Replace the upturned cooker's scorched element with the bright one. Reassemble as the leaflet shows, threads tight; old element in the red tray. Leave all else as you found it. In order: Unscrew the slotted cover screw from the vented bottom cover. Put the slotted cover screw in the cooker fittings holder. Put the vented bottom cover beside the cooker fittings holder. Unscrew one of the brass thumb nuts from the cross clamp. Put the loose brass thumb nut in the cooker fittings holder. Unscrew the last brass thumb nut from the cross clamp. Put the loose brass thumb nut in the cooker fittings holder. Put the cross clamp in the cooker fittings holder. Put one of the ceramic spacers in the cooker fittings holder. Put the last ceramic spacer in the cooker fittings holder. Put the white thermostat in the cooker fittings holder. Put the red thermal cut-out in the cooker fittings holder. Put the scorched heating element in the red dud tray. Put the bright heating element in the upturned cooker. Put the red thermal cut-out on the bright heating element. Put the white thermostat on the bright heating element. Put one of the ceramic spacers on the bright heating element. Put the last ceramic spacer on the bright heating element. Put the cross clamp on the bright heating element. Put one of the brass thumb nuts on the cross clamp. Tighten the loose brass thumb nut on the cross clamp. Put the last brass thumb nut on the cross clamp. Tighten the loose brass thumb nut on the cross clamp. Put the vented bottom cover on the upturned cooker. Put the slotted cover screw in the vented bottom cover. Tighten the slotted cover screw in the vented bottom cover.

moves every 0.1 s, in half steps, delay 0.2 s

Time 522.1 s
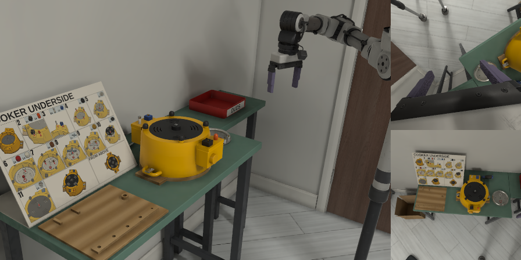C524 R580616602500600500418500443110e641573665

hold
B501501500
B502505501
B504511502
B506516503
B509521504
B511526506
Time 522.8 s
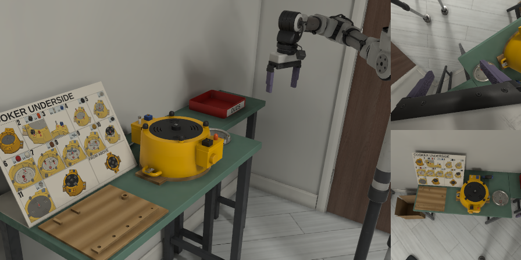C524 R576616600499600500418500442110e636573664

B512531507
B514534507
B515537507
B516540508
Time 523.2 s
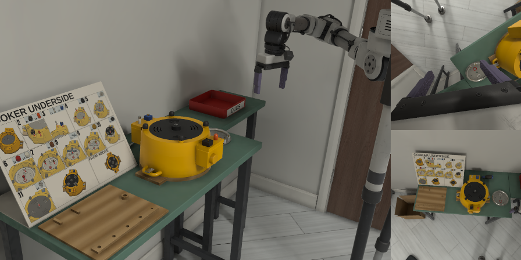C524 R563616596500600500419500441110e621573660

B517542508
B517543509
B518544509
B518544509
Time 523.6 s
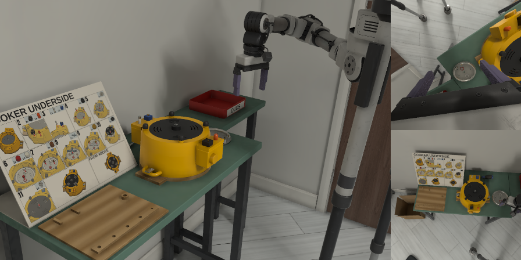C524 R546616589500600500420500439110e605573655

B518544509
B517543509
B516540508
B515537507
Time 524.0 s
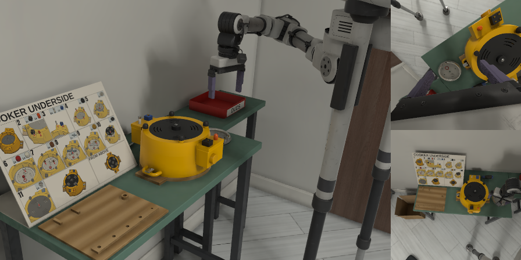C524 R525616581500600500422500437110e582573648

B514535507
B512531507
B511527506
B509522504
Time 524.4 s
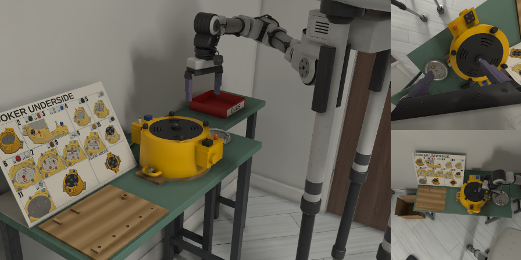C524 R505616572500600500424500435110e559573640

B507517503
B505512503
B503507502
hold
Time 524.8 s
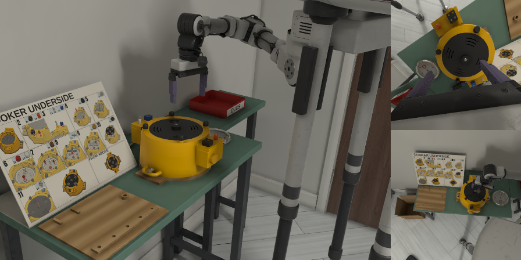C524 R496616567500600500424500434110e550573637

hold
hold
hold
hold
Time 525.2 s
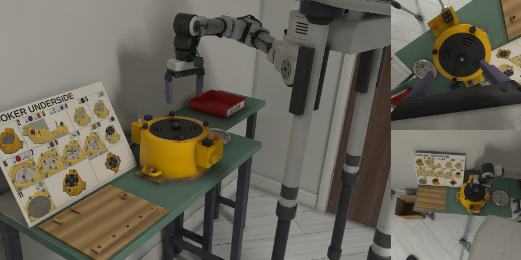C524 R495616567500600500425500434110e549573637

R498504501500534500460
R496506500500570500460
R495508498500596500460
R495510498500608500500
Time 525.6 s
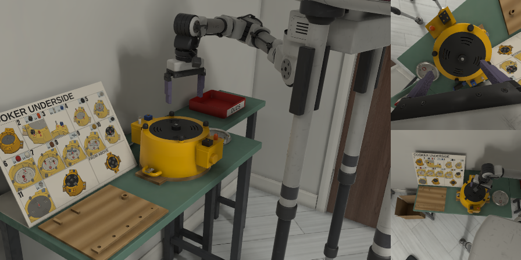C524 R494617567500600500411500454110e549571636

R494512501500614500500e502476495
R494512501500616500460
R493512499500616500460
R493510499500614500460
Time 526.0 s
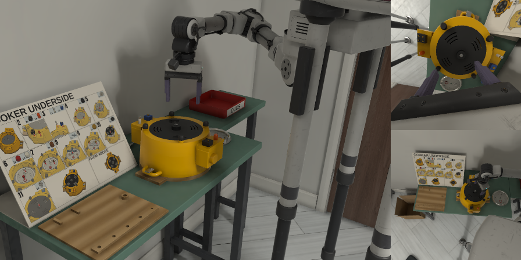C524 R493619567500600500405500532071e550565636

R493510499500614500460
R493510499500616500468e501474493
R493510499500616500500e501476493
R493512499500614500500e500474491
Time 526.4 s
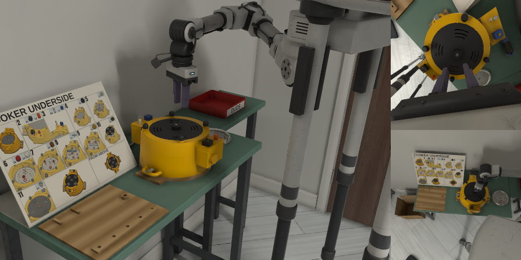C524 R492621567500600500451500587027e550560634

R493512499500614500500e500468488
R494510501500616500500e495498496
R496510500502616499500e494510501
R493512499500614500500e494498497
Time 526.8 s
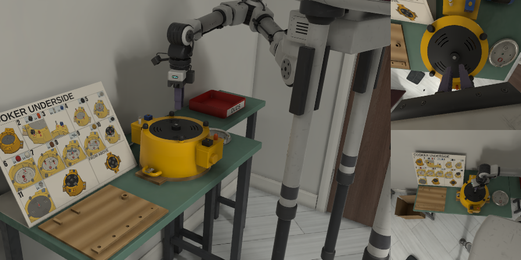C524 R490624566500600500531500595016e550554633

R493514499501614502500e494498497
R495516498503612501500e492510502
R496522500500592500500e490512499
R496524500500568500500e495502498
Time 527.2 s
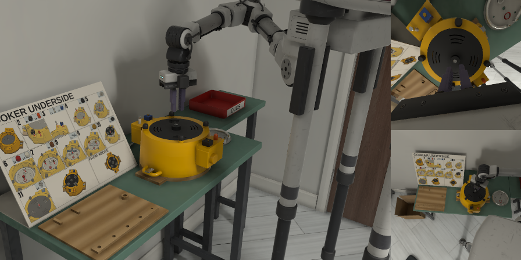C524 R489627566500600500591500541016e549555632

R498516501500538500500
hold
hold
hold
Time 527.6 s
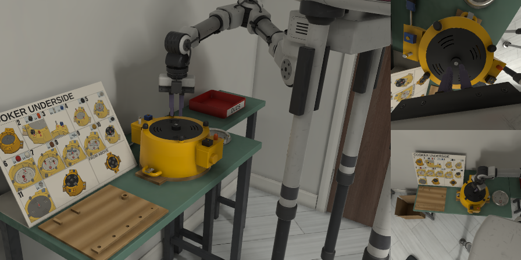C524 R488630566500600500600500500016e548556632

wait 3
R501518497500514500500
R501536497500528500500
R499538498500526500500
R500530500500514500500
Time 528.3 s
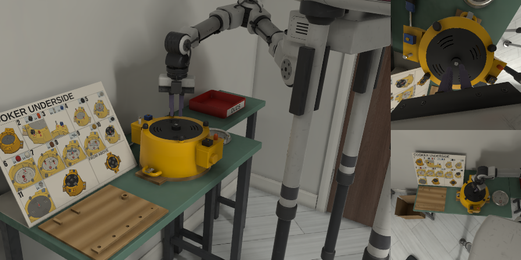C524 R488633566500600500600500494016e547557632

R500522500500506500500
R500516500
hold
hold
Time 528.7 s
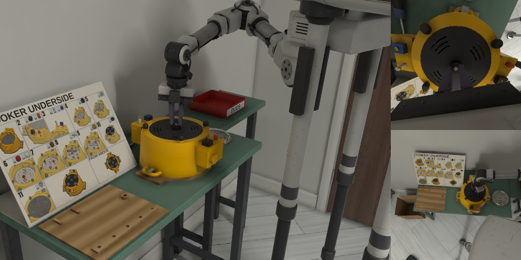C524 R488639566500600500599500484016e545558632

hold
hold
hold
R500500500500500500483
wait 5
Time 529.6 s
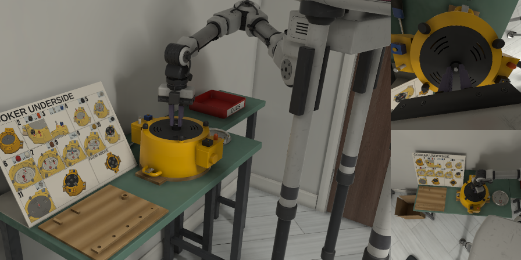C524 R488639566500600500599500484010e545558632

R498500501500492500500
R498500501500450500500
R498500501500406500500
R498500501500382500500
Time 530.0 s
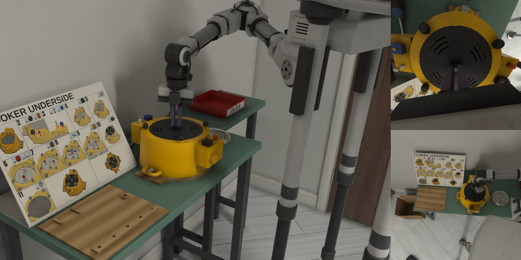C524 R488639566500600500599500490009e545559632

R498500501500378500500
R498500501500376500500
R498500501498376501500
R498500501498376501500
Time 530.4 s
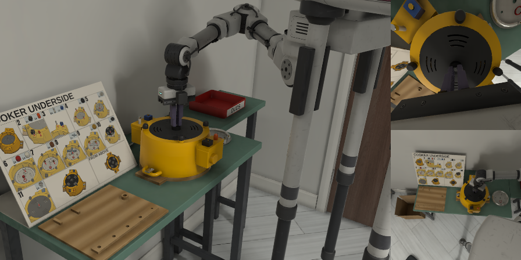C524 R488639566500600500582500558009e545562633

R498500501498376501500
R498500501500376500500
R498500501500378500500
R498500501498378501500
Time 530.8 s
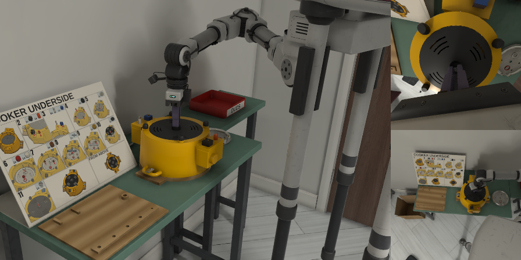C524 R488639566500600500495500600009e545566634

R498500501498376501500
R498500501498376501500
R498500501500376500500
R500500500500376500500
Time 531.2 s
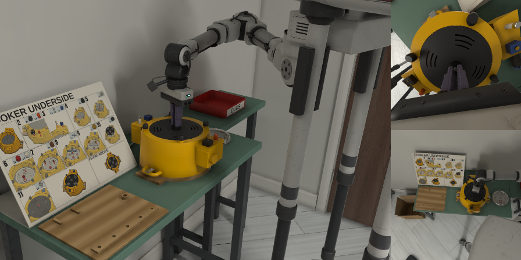C524 R488639566500600500419500559009e545569635

R500500500498378501500
R500500500498378501500
R500500500500376500500
R500500500500376500500
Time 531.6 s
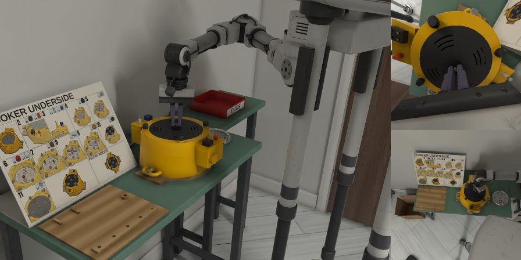C524 R488639566500600500403500475009e545572635

R500500500500378500500
R500500500500378500500
R500500500500376500500
R500500500500376500500
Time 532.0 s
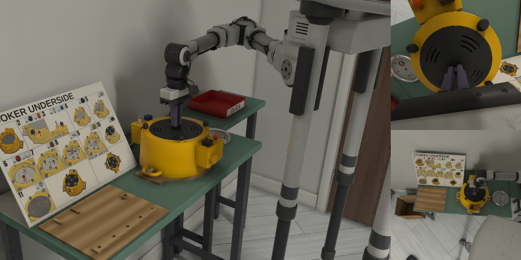C524 R488639566500600500459500409009e545574635

R500500500500386500510
R500500500500426500508
hold
hold
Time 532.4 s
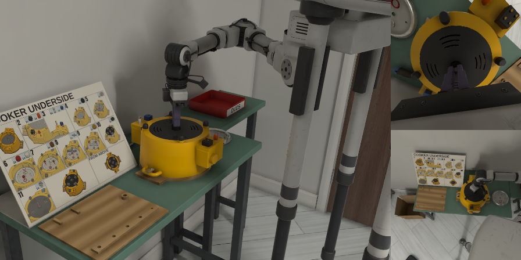C524 R488639566500600500540501408010e545575635

R500500500499500498500
hold
hold
hold
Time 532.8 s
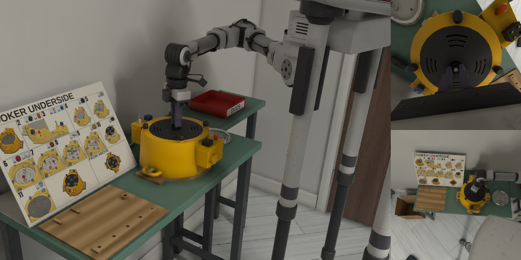C524 R488639566500600500545500411017e545576635

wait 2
R500500500500550500500
R500500500501598502500
R500500500501620502500e499498498
R500500500500622500500
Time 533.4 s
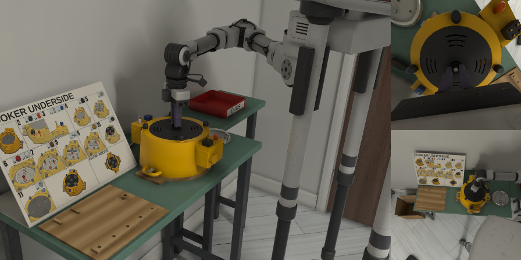C524 R488639566500600500523500403017e545574635

R500500500500624500500
R500500500500624500500
R500500500500622500500
R500500500500622500500
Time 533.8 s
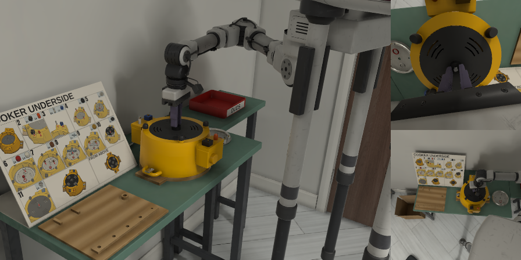C524 R488639566500600500449500414017e545574635

R500500500500622500500e499496498
R500500500500622500500
R500500500500622500500
R500500500500622500500
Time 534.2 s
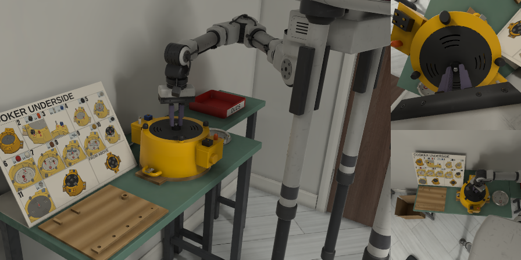C524 R488639566500600500400500496017e545571635

R500500500500622500500
R500500500500624500500
R500500500500624500500e502490499
R500500500500622500500
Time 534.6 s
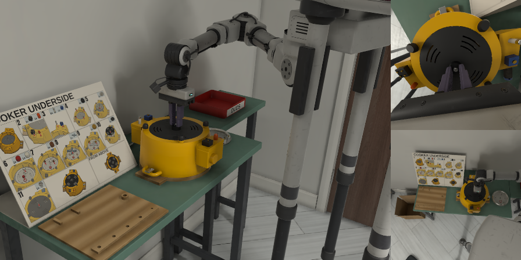C524 R488639566500600500426500567017e545569634

R500500500500622500500
R500500500502622499500
R500500500502622499500e498486497
R500500500500622500500
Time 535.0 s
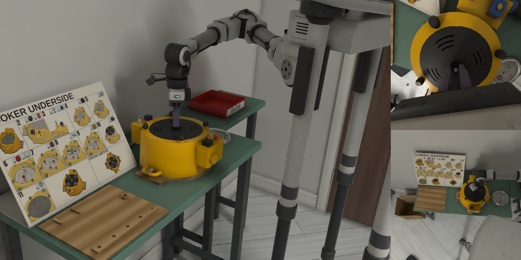C524 R488639566500600500517500599017e545565634

R500500500500622500500
R500500500500622500500
R500500500500624500500e500484496
R500500500500616500483
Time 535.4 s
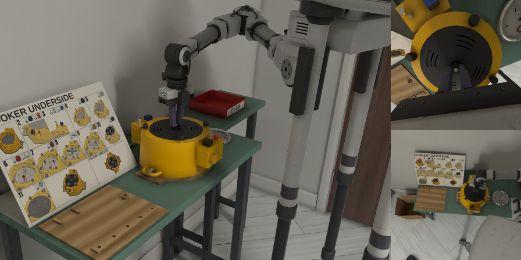C524 R488639566500600500587500550017e545561633

R500500500500574500500
hold
hold
R498500501500500500500
